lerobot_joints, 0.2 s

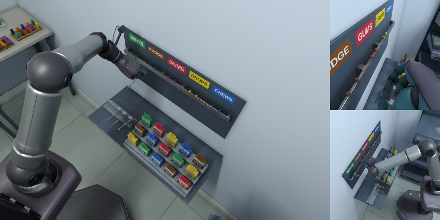R joints 19 34 33 89 111 -72 -26, 623 -102 382, 48 -13 -87, -26 -96 0, 11, tips 17 28 107, 18 64 108, 6 45 63, -10 42 56, -22 42 51. Torso joints 792. Base. Camera 6 -471 1144, 52 20 -83, 42 -91 4
{"j1.pos": 19.0, "j2.pos": 34.3, "j3.pos": 33.2, "j4.pos": 89.2, "j5.pos": 110.7, "j6.pos": -71.9, "j7.pos": -25.6, "grip.pos": 12, "thumb_x.pos": 17.4, "thumb_y.pos": 28.3, "thumb_z.pos": 107.2, "index_x.pos": 18.2, "index_y.pos": 63.6, "index_z.pos": 108.2, "middle_x.pos": 6.2, "middle_y.pos": 45.2, "middle_z.pos": 62.5, "ring_x.pos": -9.9, "ring_y.pos": 42.1, "ring_z.pos": 56.1, "little_x.pos": -21.9, "little_y.pos": 42.2, "little_z.pos": 50.9, "t1.pos": 792.3, "forward.pos": 0.0, "left.pos": 0.0, "turn_left.pos": 0.0}

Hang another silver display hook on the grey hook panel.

{"j1.pos": 18.0, "j2.pos": 39.8, "j3.pos": 31.9, "j4.pos": 78.8, "j5.pos": 109.3, "j6.pos": -73.2, "j7.pos": -30.8, "grip.pos": 0, "thumb_x.pos": 17.6, "thumb_y.pos": 34.0, "thumb_z.pos": 104.4, "index_x.pos": 19.1, "index_y.pos": 56.8, "index_z.pos": 105.3, "middle_x.pos": 6.3, "middle_y.pos": 44.4, "middle_z.pos": 63.0, "ring_x.pos": -10.4, "ring_y.pos": 41.7, "ring_z.pos": 56.7, "little_x.pos": -21.6, "little_y.pos": 42.2, "little_z.pos": 50.8, "t1.pos": 792.3, "forward.pos": 0.0, "left.pos": 0.0, "turn_left.pos": 0.0}
